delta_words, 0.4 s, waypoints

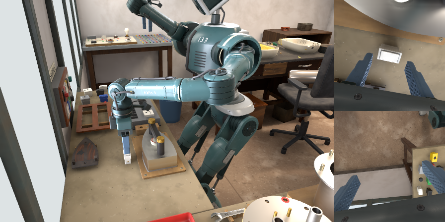R -124 224 1620, 0 100 0, 37 0 -93, 110. L -145 491 716, 0 100 0, 23 0 -97, 58. Base. Camera 560, 0 45 89, 100 0 0

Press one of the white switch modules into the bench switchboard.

R right 0 L right 1 down 30 away 1 cw 1 close 1 B500500500
